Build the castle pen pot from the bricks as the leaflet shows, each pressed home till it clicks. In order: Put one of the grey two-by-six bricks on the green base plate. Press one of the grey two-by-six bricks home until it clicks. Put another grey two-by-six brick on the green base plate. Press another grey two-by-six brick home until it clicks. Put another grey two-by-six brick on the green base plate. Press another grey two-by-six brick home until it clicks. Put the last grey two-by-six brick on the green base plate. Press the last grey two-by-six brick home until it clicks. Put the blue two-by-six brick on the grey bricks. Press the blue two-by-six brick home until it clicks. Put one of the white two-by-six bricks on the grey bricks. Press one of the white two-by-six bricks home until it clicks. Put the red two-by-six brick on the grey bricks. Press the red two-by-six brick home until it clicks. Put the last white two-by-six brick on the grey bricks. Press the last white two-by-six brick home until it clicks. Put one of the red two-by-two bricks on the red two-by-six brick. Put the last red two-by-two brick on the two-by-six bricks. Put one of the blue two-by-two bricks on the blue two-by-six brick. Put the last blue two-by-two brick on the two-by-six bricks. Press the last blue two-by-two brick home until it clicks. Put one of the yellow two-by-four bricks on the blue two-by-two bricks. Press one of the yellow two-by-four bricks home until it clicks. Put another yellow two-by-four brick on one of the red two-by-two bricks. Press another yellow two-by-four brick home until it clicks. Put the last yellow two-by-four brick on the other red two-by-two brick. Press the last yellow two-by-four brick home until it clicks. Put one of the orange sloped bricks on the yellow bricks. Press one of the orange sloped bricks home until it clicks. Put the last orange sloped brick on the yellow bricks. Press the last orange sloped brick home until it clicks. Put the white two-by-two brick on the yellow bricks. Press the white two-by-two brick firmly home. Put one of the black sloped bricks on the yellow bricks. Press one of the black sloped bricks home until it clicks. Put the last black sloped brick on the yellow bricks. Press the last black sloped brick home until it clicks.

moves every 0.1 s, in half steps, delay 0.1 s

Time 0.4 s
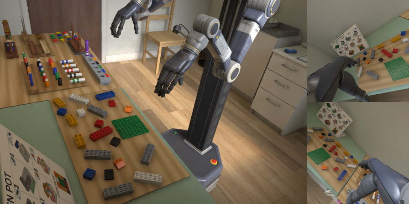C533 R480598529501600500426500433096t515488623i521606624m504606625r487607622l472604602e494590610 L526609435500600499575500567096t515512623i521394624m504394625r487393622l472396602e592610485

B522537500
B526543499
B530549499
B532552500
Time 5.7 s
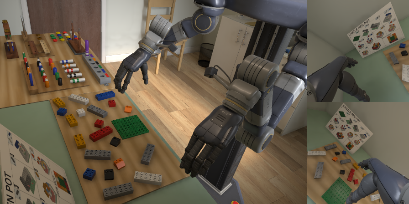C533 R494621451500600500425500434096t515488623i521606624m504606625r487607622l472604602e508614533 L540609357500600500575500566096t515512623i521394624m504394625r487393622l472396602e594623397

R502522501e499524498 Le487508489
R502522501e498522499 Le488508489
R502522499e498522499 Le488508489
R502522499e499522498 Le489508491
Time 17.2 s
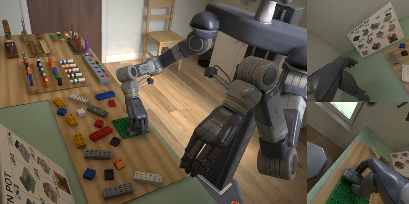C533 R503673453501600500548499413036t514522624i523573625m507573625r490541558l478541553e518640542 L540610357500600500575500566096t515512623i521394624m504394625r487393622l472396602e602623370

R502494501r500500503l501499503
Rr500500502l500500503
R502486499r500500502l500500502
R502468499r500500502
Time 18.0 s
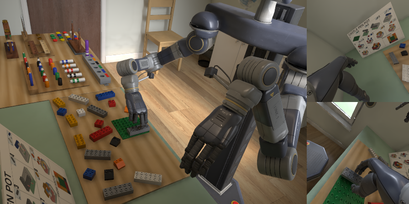C533 R500666457497600506549507413037t515521624i523573625m507573625r490540565l478540559e513634543 L540610357500600500575500566096t515512623i521394624m504394625r487393622l472396602e602623370

R499510504502500501500
R502516499
R502520499l501500500
R499526504
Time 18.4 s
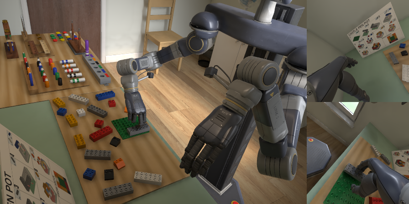C533 R500668458496600508549509413035t515521624i523571625m507571624r490540566l478539560e514635543 L541609357500600500575500566096t515512623i521394624m504394625r487393622l472396602e602623370

R498530507i501504501m500503502
R496536509m500504503
R497534505i501506501
R500534500m500505504
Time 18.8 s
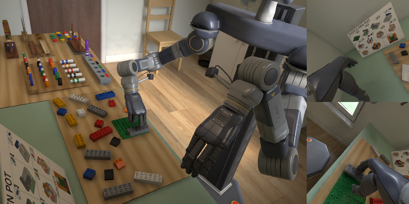C533 R500669458496600505549506413033t515521624i523569624m506570623r490540566l479539560e515636544 L541609357500600500575500566096t515512623i521394624m504394625r487393622l472396602e602623371

R501532498i501509502m500507505
R500532500i502511503m500509506
Ri502514503m500511506
Ri502516503m500513506
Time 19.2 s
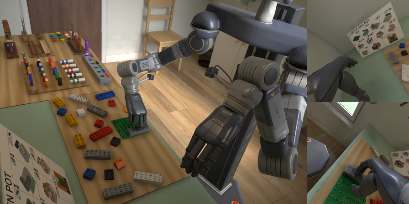C533 R501669457496600505549506413030t515521624i523566624m506567622r490540566l479539560e515636543 L541609357500600500575500566096t515512623i521394624m504394625r487393622l472396602e602623371

Ri502517503m500515507
R496518507i502519503m500516507
R492490515i502520503m499517507
R488480508i502517501m499515505
R484486486
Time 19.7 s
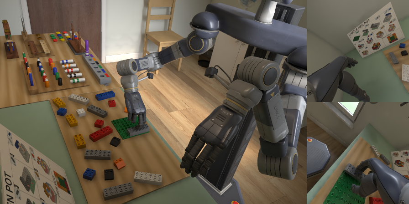C533 R499667459496600507549508413045t515521624i525581627m506580629r490540566l479539560e513635543 L540610357500600500575500566096t515512623i521394624m504394625r487393622l472396602e602623370

R488496480i500496499m500502500
R495504491i499489499m501494498
R500512500i499489499m501492497e500496500
R501518502m500491496
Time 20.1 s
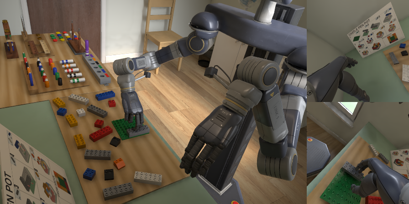C533 R497667456496600508549509413043t515521624i524578626m506580628r490540566l479539560e511633541 L541609357500600500575500566096t515512623i521394624m504394625r487393622l472396602e602623370

R501522502m500494497
R499524504m500497498
R496530507i500499500m500498500
R494538510m500498501
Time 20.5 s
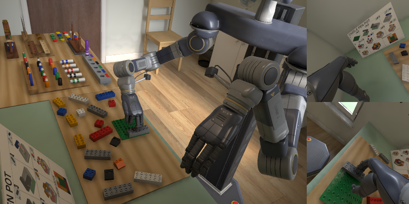C533 R497669455496600506549507413037t515521624i524573625m506572623r490540566l479539560e513635541 L541609357500600500575500566096t515512623i521394624m504394625r487393622l472396602e602623371

R496540507m500499502
R497540505i499502502m501501503
R497538503
R495538505i500506502m501505504
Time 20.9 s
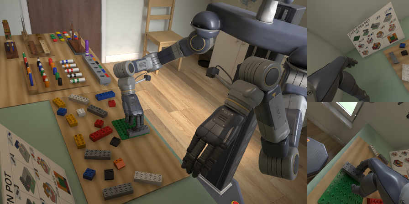C533 R498669454497600504549505413032t515521624i524568624m506568622r490540566l479539560e513635541 L541609357500600500575500566096t515512623i521394624m504394625r487393622l472396602e602623371

Ri500508502m501507504
Ri500509502m501508505
Ri500510503m501510506
R493522512i500511503m502511506
R489492520i500512503m502512506
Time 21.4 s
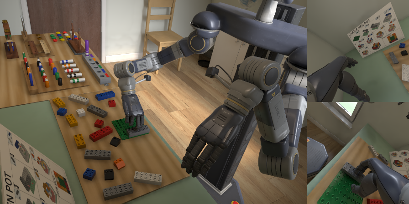C533 R497669455496600504549506413035t515521624i524570626m506570624r490540566l479539560e513635541 L541609357500600500575500566096t515512623i521394624m504394625r487393622l472396602e602623371

R487476499509502502500t500496500i499515501m502514504
R492470457504504501500i499508499m501510501
R498472420500504500500i500499498m499501498e445472439
R497482395498504499500i501494499m499495497e446474420
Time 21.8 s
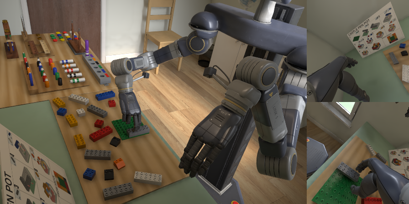C533 R495664447497600507547508412051t515517624i523583626m508584628r490540566l479539560e505631534 L540609357500600500575500566096t515512623i521394624m504394625r487393622l472396602e602623370

R494490383496506499500i501494500m499493498e455478407
R493496379496508499500i500497500e464478402
R493498379496506499500
R493498379496506499500
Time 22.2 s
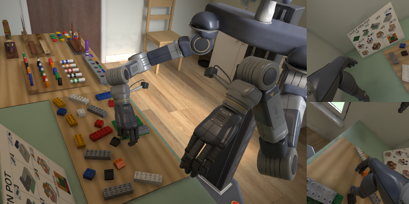C533 R493663420499600505543506410045t515517624i524577625m507577626r490540566l479539560e497626513 L540609357500600500575500566096t515512623i521394624m504394625r487393622l472396602e602623370

R493500379496508499500 L502500501
R493504379494506500500
R494508383494506502500
R493510388496506501500e518468393
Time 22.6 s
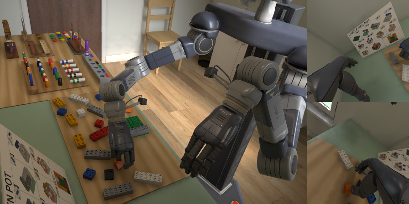C533 R491663393500600503539503408045t515517624i523577625m507577626r490540566l479539560e497621489 L540610357500600500575500566096t515512623i521394624m504394625r487393622l472396602e602623371

R494512404496506499500e523470404
R494516427
R496516457496502501500
hold
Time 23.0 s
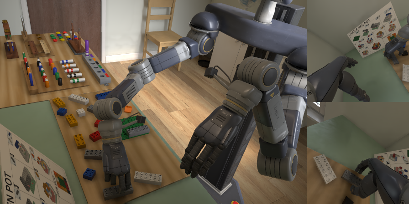C533 R490667376500600501536501407045t515517624i523577625m507577626r490540566l479539560e502615472 L541610357500600500575500566096t515512623i521394624m504394625r487393622l472396602e602623370

R498500501
hold
hold
R499510502
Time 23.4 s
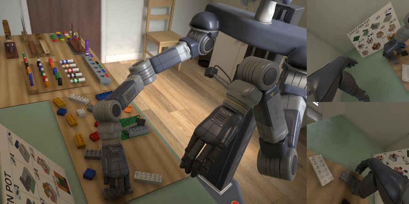C533 R490667376500600501536500407045t515517624i523577625m507577626r490540566l479539560e502616472 L540610357500600500575500566096t515512623i521394624m504394625r487393622l472396602e602623370

R498520501498500501500
R500526500
R501524502t500503500i500496500m500495499
R501518502t500504500i500495500m500494499
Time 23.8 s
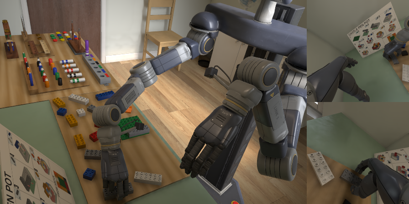C533 R489672375500600500536500407043t515517624i523576625m507576625r490540566l479539560e504618471 L540610357500600500575500566096t515512623i521394624m504394625r487393622l472396602e602623370

R501512502t500508500i500492500m500491500
Rt500510500i500495500m500496500
R501502504i500495500m500495500
R501500504t500498500m500499500
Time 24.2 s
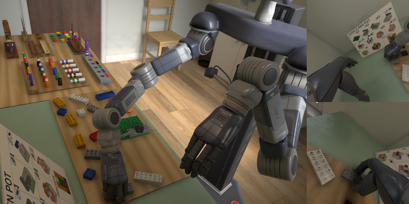C533 R489674375500600500536500407029t515525624i524569626m507569625r490540566l479539560e504618471 L541610357500600500575500566096t515512623i521394624m504394625r487393622l472396602e602623370

R501494504t500510497i499493498m499493497r500500499l500500499
R503470512500504500500t502523492i499487496m499487495r500500497l500500497
R505446524500510500500t503534487i498484495m499484493
R505452548500522500500r500500497l501500497e467504568
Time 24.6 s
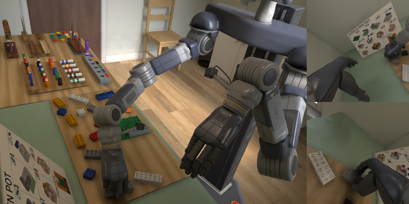C533 R490668377500600500533500405026t515526624i524567625m506567624r490540563l479539557e501618475 L540610357500600500575500566096t515512623i521394624m504394625r487393622l472396602e602623370

R510470572500532500500i498484495m499483494r500500497e468516592
R515480589499538498500l501501498e476526607
R518484601499544498500t503531489m500484494r500500497l500500498
R521488610500550500500t503529490i498485496m500485494l500500498
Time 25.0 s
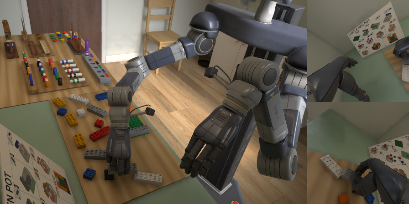C533 R492663396500600499504499400026t515526624i523567625m506567625r491540560l479540554e496623499 L540610357500600500575500566096t515512623i521394624m504394625r487393622l472396602e602623370

R520488613500552500500t502526491i499487496m500487495r500500497l500500498
R520490613501550498500t502524492i499488496m500488495l500501498
R520494613501550498500t502521494i499489497m500489496r499501498
R518498613502552499500t502520494i499490497l500501499e547536584
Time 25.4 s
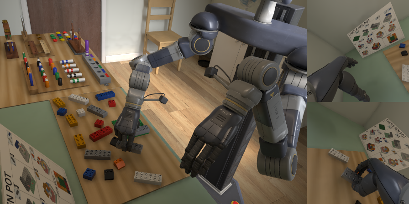C533 R496661421500600499466499406026t515526624i524567625m507567625r490540557l479540552e502633522 L540610357500600500575500566096t515512623i521394624m504394625r487393622l472396602e602623370

R518500613502552499500m499490496r499501499l500501499e553532578
R518500615502552499500r500502499
R518502615502552499500t502523493i498489497m499489496l500501499
R517506612504550499500t502525492m500488495e577526566
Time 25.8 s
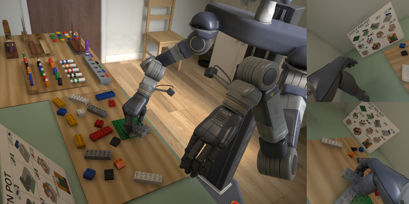C533 R500661446500600498432498427026t516526624i524567625m506567625r490542556l478542551e518641539 L540610357500600500575500566096t515512623i521394624m504394625r487393622l472396602e602623371

R516510608504548499500i498488496r500501499e576514564
R514512594504542499500
R512516571504530499500e549494548
R507516548504518499500e523482537
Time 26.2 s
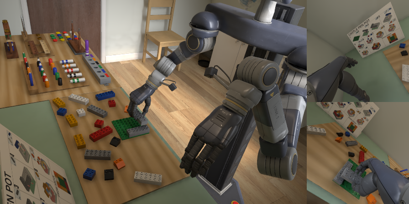C533 R503664466500600499413499451026t515526624i523567625m507566625r490543556l478542551e533642553 L540610357500600500575500566096t515512623i521394624m504394625r487393622l472396602e602623371

R504508522502508499500t502526491m499487495e505488517
R502502506
R501502502502500499500
hold
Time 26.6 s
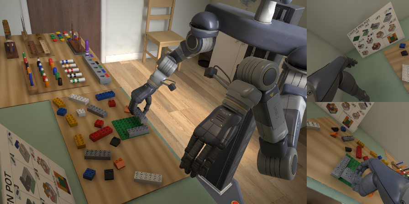C533 R503665469500600500411500455026t515526624i523567625m507566625r490543556l478542551e534640555 L540610357500600500575500566096t515512623i521394624m504394625r487393622l472396602e602623370

hold
R501504502502498499500e491492507
R499512504502496501500e487480514
R501520502e484474517
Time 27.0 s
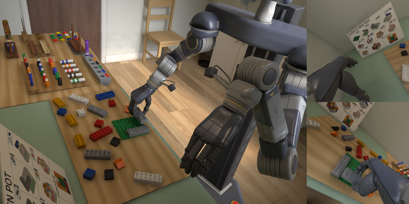C533 R503666469500600501412500453026t516526624i523567625m507566625r490543556l478542551e533638557 L540610357500600500575500566096t515512623i521394624m504394625r487393622l472396602e602623370

R502526501e482472516
R504524499e482476511
R504520499e487486506
R503510497e492496500
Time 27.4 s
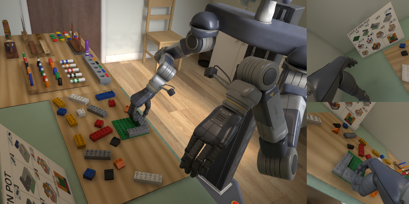C533 R503672469500600501412500453026t515526624i523567625m507566625r490543556l478542551e529633559 L540610357500600500575500566096t515512623i521394624m504394625r487393622l472396602e602623371

R501502498
R498502501
R499502502
R501502504e495492505
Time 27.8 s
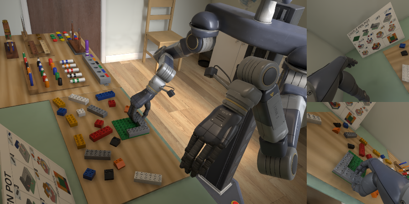C533 R503672469500600501412500453026t515526624i523566625m507566625r490543556l478542551e529633559 L540610357500600500575500566096t515512623i521394624m504394625r487393622l472396602e602623371

R504502505e487484506
R505502503e484484502
R506506500e483488499
Rt502527491i499486496
